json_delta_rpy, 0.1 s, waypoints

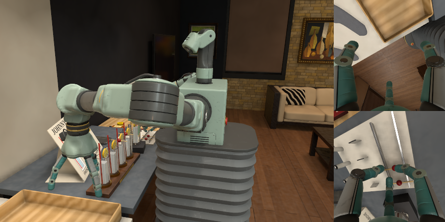R 439 -596 76, 17 -19 -97, -65 71 -26, 29, tips 0 -22 147, 20 11 147, -19 11 147. L 320 438 272, 0 0 -100, 0 -100 0, 142, tips 0 82 147, 71 -41 147, -71 -41 147. Base. Camera -65 1047 670, 21 -94 -26, -97 -22 1

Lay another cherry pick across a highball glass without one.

{"right": {"position": {"x": -0.4, "y": 1.9, "z": -6.0}, "grip": 0.21, "thumb": {"thumb_x": 0.0, "thumb_y": 0.6, "thumb_z": 0.0}, "index": {"index_x": -0.3, "index_y": -0.2, "index_z": -0.1}, "middle": {"middle_x": 0.1, "middle_y": 0.7, "middle_z": -0.3}}, "left": {"position": {"x": -0.1, "y": 0.0, "z": 0.0}}, "base": {"forward": -0.2, "left": 0.7, "turn_left": 0.0}}
